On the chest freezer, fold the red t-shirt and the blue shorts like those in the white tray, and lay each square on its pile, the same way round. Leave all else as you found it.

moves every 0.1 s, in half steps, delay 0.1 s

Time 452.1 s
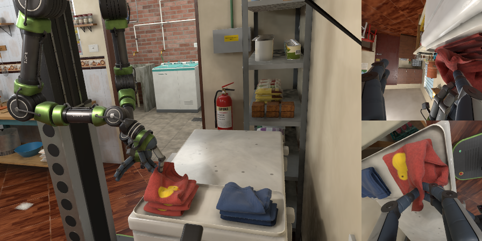C518 R470614479529596500417525550000t500490646i512505648m488506647e355551501 L447626491491534406600500490126t500575645i512426647m488426647e423557615

L518500497
L518500497504500499500
L518502497504500499500
L518502497504500499500
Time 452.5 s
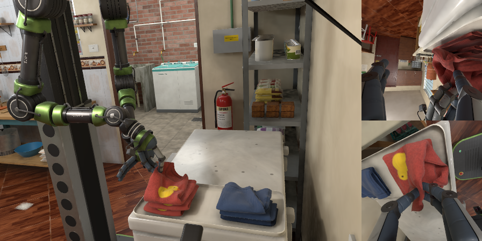C518 R470614479529596500417525550000t500490646i512505648m488506647e355551501 L450626491491537407599500490126t500575645i512426647m488426647e423557614

L518504497506500500500
L517504499506500500500
L515506498506500500500
L515506498506500500500
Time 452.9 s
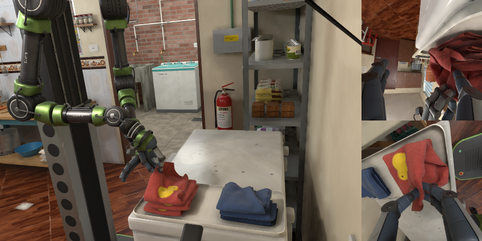C518 R470614479529596500417525550000t500490646i512505648m488506647e355551501 L453627490491540409599500490126t500575645i512426647m488426647e422558613

L513508499
L511510499504500499500
L508510500504500499500
L506508500
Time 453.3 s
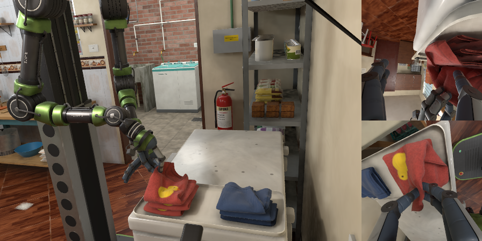C518 R470614479529596500417525550000t500490646i512505648m488506647e355551501 L455629490491542410599500490126t500575645i512426647m488426647e422558611

L504506501
L504504501
hold
hold
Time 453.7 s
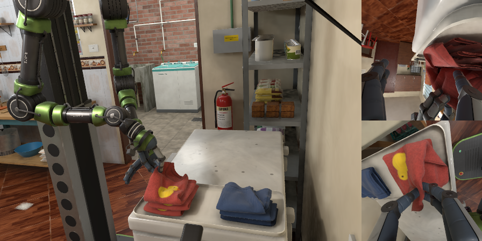C518 R470615479529596500417525550000t500490646i512505648m488506647e355551501 L456630490491543410599500490126t500575645i512426647m488426647e423558610

L499500502
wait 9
L499498502502500501500t500492500i500508500m500507500
L499498504t500488500i500512500m500512500
L502496507501498502500t500488500i500512500
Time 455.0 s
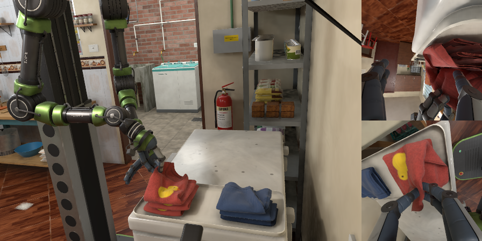C518 R470614479529596500417525550000t500490646i512505648m488506647e355551501 L456630490491544410599500490126t500573646i512428647m488428647e422558610

L503496511501498502500t500489500i500511500m500509499
L506494514503496505500t500489500i500511500m500510500
L507492519503496505500t500489500i500511500m500510500
L508490523504494507500t500489500i500511500m500511500
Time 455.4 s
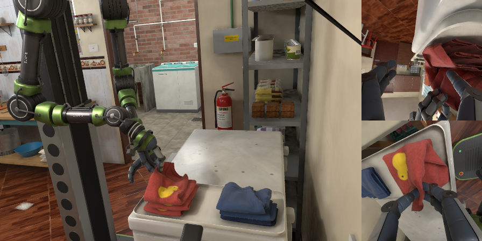C518 R470615479529596500417525550000t500490646i512505648m488506647e355551501 L457629491491545411600502491099t500558646i512443647m488441647e422558612

L509490525504494509500t500489500i500511500m500511500
L513488528506492510500t500489500i500511500m500511500
L512488530505492512500t500489500i500511500m500511500
L512486530507490512500t500489500i500512500m500511500
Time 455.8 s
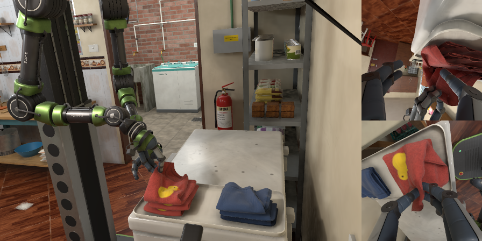C518 R470615479529596500417525550000t500490646i512505648m488506647e355551501 L458628495492546412600506494073t500545646i512456647m488454647e420557615

L510488530507492512500t500488500i500512500m500512500
L511488526507490512500t500488500i500512500m500512500
L511490522505492512500t500487500i500513500m500513500
L507492519505492512500t500494500i500507500m500513500
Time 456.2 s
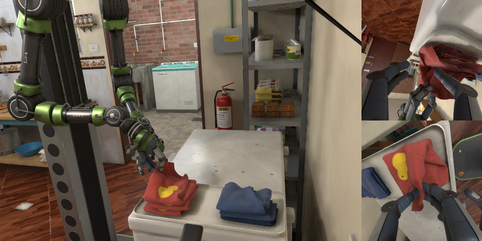C518 R470614479529596500417525550000t500490646i512505648m488506647e355551501 L461626500493549413599513500046t500531646i512469647m488467647e418556619

L506494514507490512500t500494500i500506500m500506500
L504494509506490514500t500498499i500502499m500501499
L501496504508488517500t500493498i500505498m500503498
L499498502509488519500t500499500i500501500m500501500
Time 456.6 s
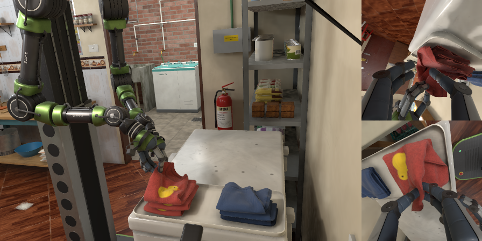C518 R470614479529596500417525550000t500490646i512505648m488506647e355551501 L462625502494552415598520506029t500523646i512478647m488477647e417556621

L500498500511486522500t500495499i500504499m500505499
L501500498512486522500t500492497i500507498m500508498
L501498496512484522500t500488495i500510497m500510497
L501500496512484522500t500503501i500498501m500499501
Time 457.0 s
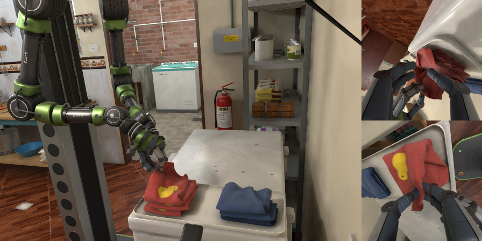C518 R470614479529596500417525550000t500490646i512505648m488506647e355551501 L462625503494556417594531514019t500518644i512482645m488481646e417556620

L501500496510484524500
L501500498510484524500
L503500497510484524500m500497501
L503500497512484522500
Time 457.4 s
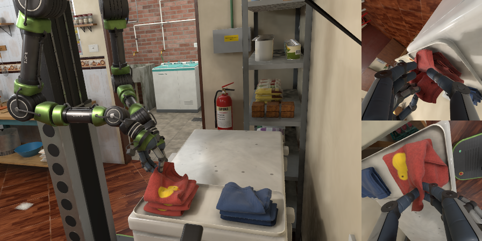C518 R470614479529596500417525550000t500490646i512505648m488506647e355551501 L463625502494560420588541525021t500519645i512481646m488481646e418557617

L503500497512484522500
L503502497512486522500
L503502497512486524500
L503502497512484524500
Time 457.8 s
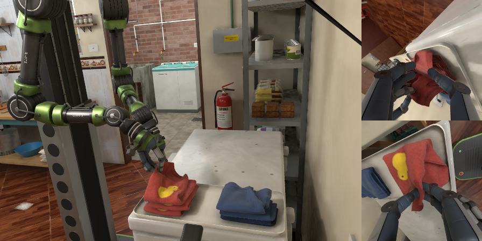C518 R470614479529596500417525550000t500490646i512505648m488506647e355551501 L463625501493564424579550535023t500521645i512480646m488480647e420557614

L501502498512484522500
L501502498511486520500
L500502500508488517500
L499506502505492512500
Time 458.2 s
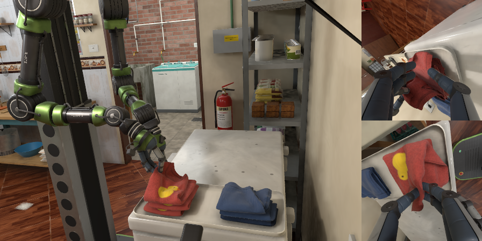C518 R470615479529596500417525550000t500490646i512505648m488506647e355551501 L464626501491568427569556545023t500521645i512480646m488480647e421558610

L499510502
L499512502
L500514500
L500514500
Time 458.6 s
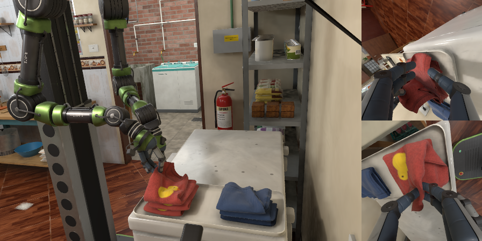C518 R470615479529596500417525550000t500490646i512505648m488506647e355551501 L464627501490569429565559549023t500521645i512480646m488480647e422558608

L499514502
L498512501
L498508501
hold
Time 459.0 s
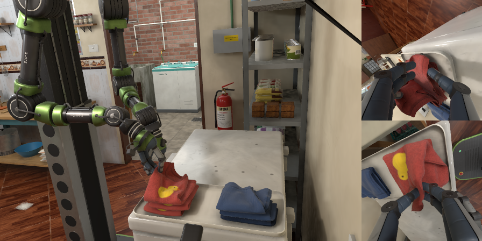C518 R470615479529596500417525550000t500490646i512505648m488506647e355551501 L464630501490569429565559549023t500521645i512480646m488480647e422558608

L499504502
hold
hold
hold
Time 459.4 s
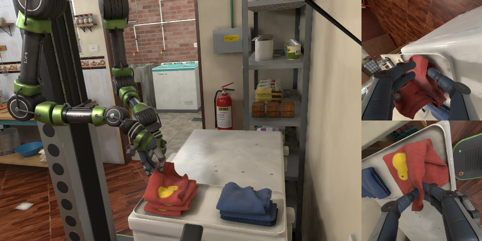C518 R470615479529596500417525550000t500490646i512505648m488506647e355551501 L464631501490569429565559549023t500521645i512480646m488480647e422558607

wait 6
L498500499
L498502499
L499504498
L499508496
L498510493
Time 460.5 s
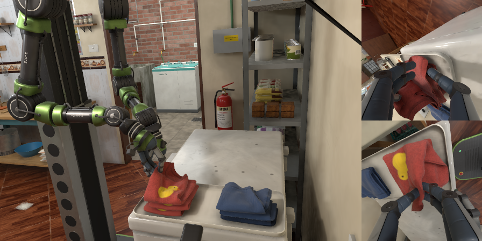C518 R470615479529596500417525550000t500490646i512505648m488506647e355551501 L464631501490570429565559549023t500521645i512480646m488480647e422558607

L498514491
L498514491
L499516489
L499514489
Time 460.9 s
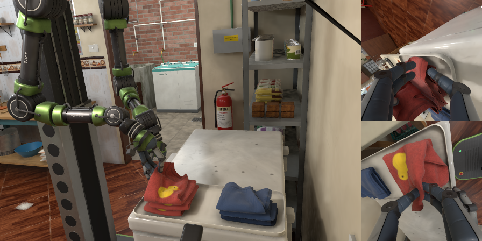C518 R470615479529596500417525550000t500490646i512505648m488506647e355551501 L464633499490569429565559549023t500521645i512480646m488480647e423558606

L497514489
L497512489
L497510489
L497510487
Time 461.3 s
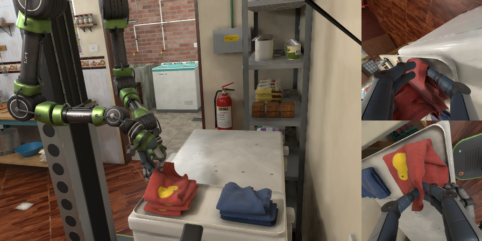C518 R470615479529596500417525550000t500490646i512505648m488506647e355551501 L463636497490569429565559549023t500521645i512480646m488480647e424558603

L497508487
L495506488
L495502488
L493500488
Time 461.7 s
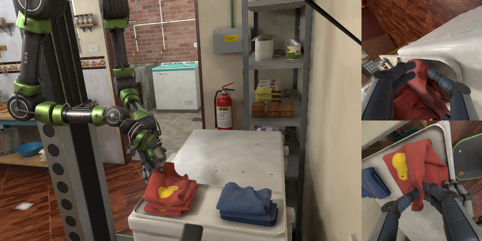C518 R470615479529596500417525550000t500490646i512505648m488506647e355551501 L463637495490569429565559549023t500521645i512480646m488480647e425558601

L492498485
L491498487t500501501
L491496489
L492496492
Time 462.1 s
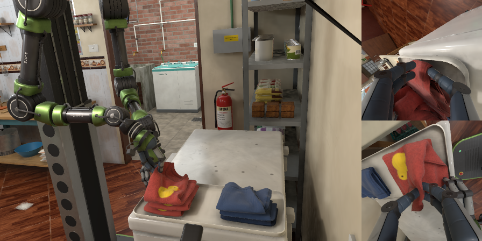C518 R470615479529596500417525550000t500490646i512505648m488506647e355551501 L462637493490569429565559549024t500521646i512480646m488480647e426558600

L491494493
L493492496t500500499
L492492498
hold
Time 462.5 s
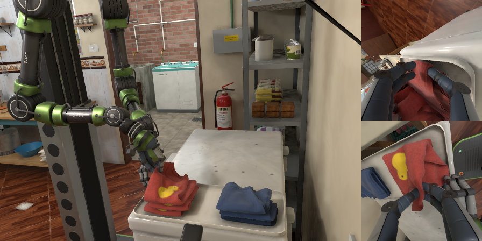C518 R470615479529596500417525550000t500490646i512505648m488506647e355551501 L461636492490570429565559549024t500521646i512480646m488480647e426558599

L496496499
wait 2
L498498501
Lt500497500i500504500m500504500
L499500504t500496500m500505500
L501502504i500505500m500505500
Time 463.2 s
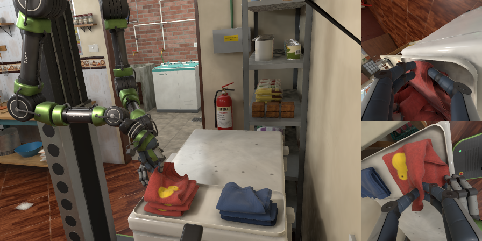C518 R470615479529596500417525550000t500490646i512505648m488506647e355551501 L460636491490569429565559549023t500521645i512481646m488481647e426558599

L503504505t500496500i500505500m500505500
L505504505t500496500i500505500m500505500
L505504505t500496500i500505500m500505500
L505502505t500496500i500505500m500505500
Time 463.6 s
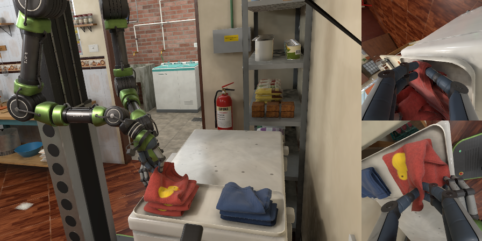C518 R470615479529596500417525550000t500490646i512505648m488506647e355551501 L461636492490570429565559549013t500516645i512486646m488487647e426558599

L503504505t500496500i500505500m500505500
L503504505t500496500i500505500m500505500
L503504505t500496500i500505500m500506500
L505502504t500496501i500505500m500506500
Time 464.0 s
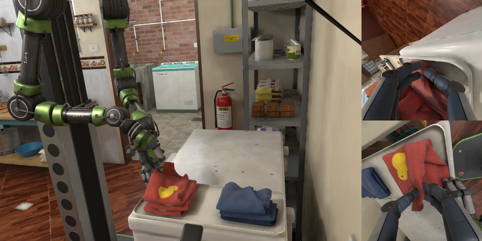C518 R470615479529596500417525550000t500490646i512505648m488506647e355551501 L461637492490569429565559549003t500512645i512492647m488492647e426558599

L503502503t500496501i500505500m500506500
Lt500495500i500505500
Lt500493499i500505499
Lt500496499i500503499m500505498
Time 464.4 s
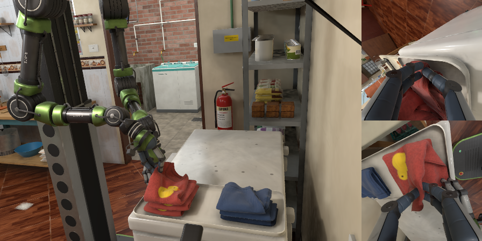C518 R470615479529596500417525550000t500490646i512505648m488506647e355551501 L462637493490569429565559549000t500509647i512495648m488495649e426558599

Lt500493497i500506498m500508497
Lt500489495i500509496m500511495
Lt500488494i500510495m500512494
Lm500511495
hold
Li500509496
hold
hold
L498498501
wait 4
L499498504499498502500
L499496504501496504500
L497490503502492509500
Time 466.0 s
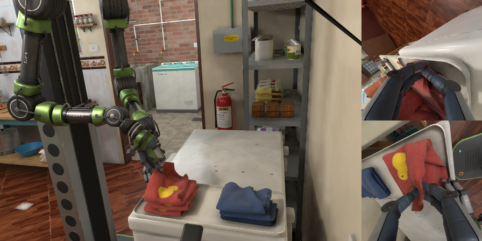C518 R470615479529596500417525550000t500490646i512505648m488506647e355551501 L462637493490569429564559549000t500508646i512496647m488496648e426558599

L497486503503488513500
L497482503501482517500
L497480503502480521500
L497480503502478523500
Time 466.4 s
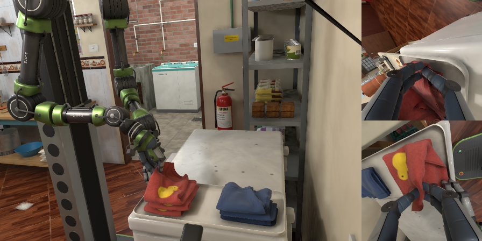C518 R470615479529596500417525550000t500490646i512505648m488506647e355551501 L462636493490570429558562553000t500508646i512496647m488496648e426558599

L499480502502478523500
L499484502502476523500
L501484502501478525500
L501484502501478525500
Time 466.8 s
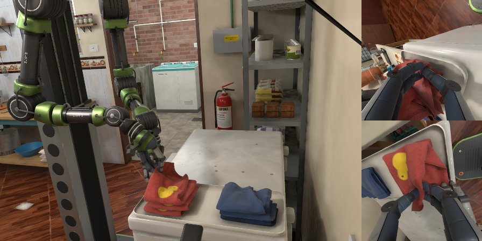C518 R470615479529596500417525550000t500490646i512505648m488506647e355551501 L461633494490569428542568560000t500508646i512496647m488496648e426558599

L501484502501478525500
L504486501501478525500
L504486501501478525500
L504488501502478523500
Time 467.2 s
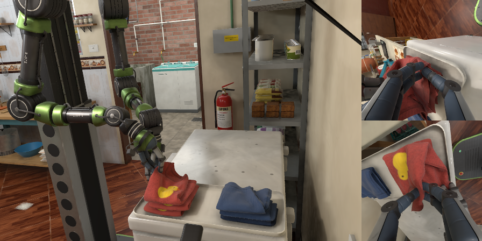C518 R470615479529596500417525550000t500490646i512505648m488506647e355551501 L462630494490568428524572565000t500508646i512496647m488496648e427558598

L504488501502478523500
L504490499500478521500
L504492499500482521500
L504494501500486516500
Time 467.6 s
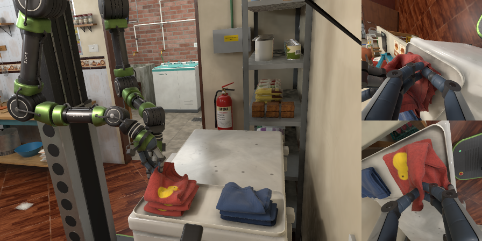C518 R470615479529596500417525550000t500490646i512505648m488506647e355551501 L463628494490568427506574567000t500508646i512496647m488496648e428558597

L504496501501490511500
hold
hold
hold
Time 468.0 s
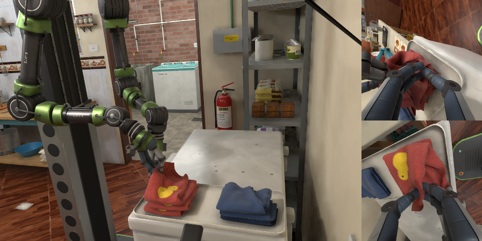C518 R470615479529596500417525550000t500490646i512505648m488506647e355551501 L464628493490567427496573568000t500508646i512496647m488497648e428558596

hold
L499498502499498502500
L499498502499496504500
L502496501500492508500
L504496501501490513500
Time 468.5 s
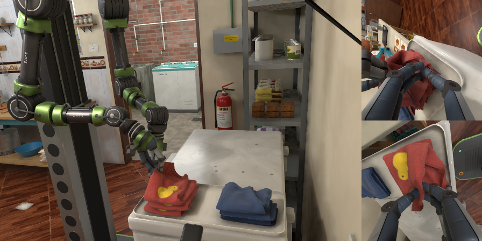C518 R470615479529596500417525550000t500490646i512505648m488506647e355551501 L464628493490567426494573568000t500508646i512496647m488497648e428558596

L506494500501486517500
L508494500500482521500
L508492500501476527500
L511492499502472532500
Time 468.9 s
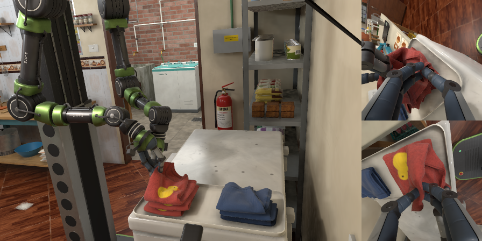C518 R470615479529596500417525550000t500490646i512505648m488506647e355551501 L465627493490567426481572567000t500508646i512496647m488497648e429558594

L511492499503470534500
L511492497503470534500
L513494499503470534500
L513494499503470534500
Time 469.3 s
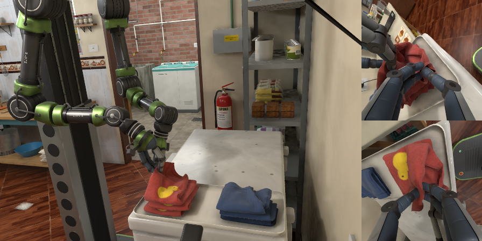C518 R470615479529596500417525550000t500490646i512505648m488506647e355551501 L467626493490566425458565563000t500508646i512496647m488497648e431558592

L511496499502470536500
L511496499500470535500
L510498501500470535500
L511498499502470536500
